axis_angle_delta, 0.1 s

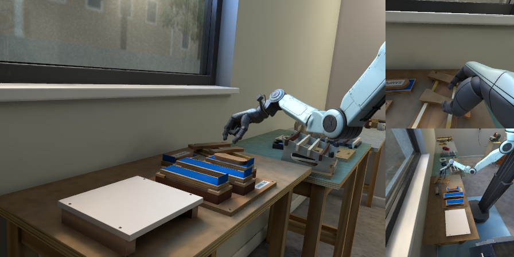R 702 -278 32, 21 50 -84, 92 -39 0, 22, tips 20 28 148, 20 84 150, 8 52 90, -13 48 80. Base. Camera 162 986 304, 49 -85 -18, -86 -51 8

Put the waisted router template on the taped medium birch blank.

position: 0.1 0.3 -0.7; gripper: 2.2; thumb: 0.0 0.0 0.0; index: 0.0 0.0 0.0; middle: 0.0 0.0 0.0; ring: 0.0 0.0 0.0
base: 0.0 0.0 0.0
